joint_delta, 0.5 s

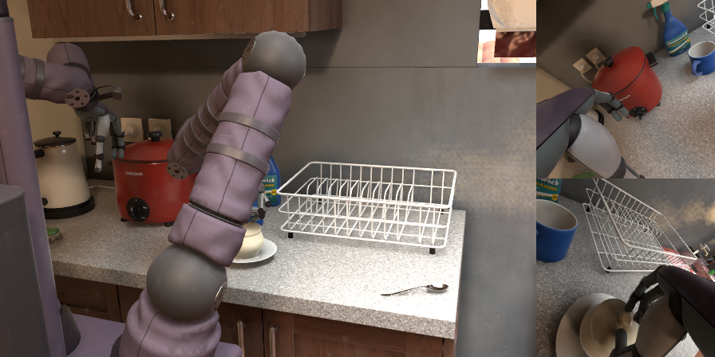R joints -3 26 32 128 -77 70 130, 529 -82 80, 0 0 -100, 71 -71 0, 12, tips 15 21 121, 16 63 123, 7 35 80, -8 32 70, -22 32 63. L joints -27 -17 -2 134 -54 52 64, 449 221 241, 0 0 -100, -97 -26 0, 106, tips 15 18 140, 24 -102 141, 6 -102 141, -9 -32 70, -22 -32 62. Torso joints 518. Camera -568 -571 545, 89 35 -28, 35 -93 -3

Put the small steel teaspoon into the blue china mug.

R501427517472585534431495t500502501i501497500m500500500r500500500l500500500 L500500500500500500500501t500501500i500500500m500500500r500500500l500500500
